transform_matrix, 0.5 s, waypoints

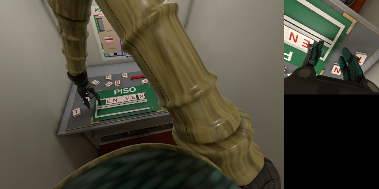R 658 69 78, 0 -1 -100, 1 100 -1, 57. Head -25 48. Camera 121 -32 649, 61 -28 -74, -42 -91 0
matrix: -1.000 0.013 -0.003 0.658 0.013 1.000 -0.014 0.069 0.003 -0.015 -1.000 0.078; gripper: 0.057
head: -0.436 0.839

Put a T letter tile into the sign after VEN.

matrix: -0.998 -0.070 -0.001 0.675 -0.070 0.997 -0.012 0.186 0.002 -0.012 -1.000 0.051
